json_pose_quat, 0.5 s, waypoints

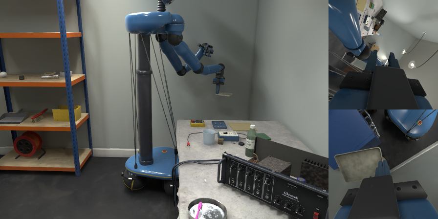R 551 41 851, -17 -20 -97, -76 65 0, 1. L 472 53 1197, -17 -97 -17, 27 -21 94, 34. Base. Camera -449 -2155 1393, 22 93 -28, 97 -23 0
{"right": {"position": [0.551, 0.041, 0.851], "rotation": [0.120, 0.413, -0.901, 0.054], "gripper": 0.001}, "left": {"position": [0.472, 0.053, 1.197], "rotation": [0.625, 0.764, 0.049, -0.152], "gripper": 0.034}, "base": [0.000, 0.000, 0.000]}

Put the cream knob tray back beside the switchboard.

{"right": {"position": [0.550, 0.041, 0.852], "rotation": [0.119, 0.413, -0.901, 0.055], "gripper": 0.000}, "left": {"position": [0.471, 0.053, 1.198]}, "base": [0.045, 0.004, -0.030]}
